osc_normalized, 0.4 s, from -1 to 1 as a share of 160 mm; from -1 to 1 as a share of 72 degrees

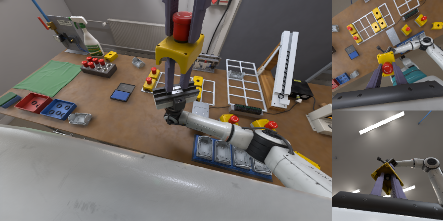R 361 36 430, 1 0 100, -47 88 0, 25. L 360 35 462, 0 0 -100, -38 -93 0, 35. Base. Head 13 57. Camera 138 15 547, 53 12 -84, 22 -98 0

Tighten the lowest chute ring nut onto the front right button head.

[0.002, -0.003, -0.005, -0.001, 0.002, 0.653, 0.76, -0.002, -0.002, 0.000, 0.000, 0.009, -0.654, 0.60, 0.000, 0.000, 0.000, 0.000, 0.000]
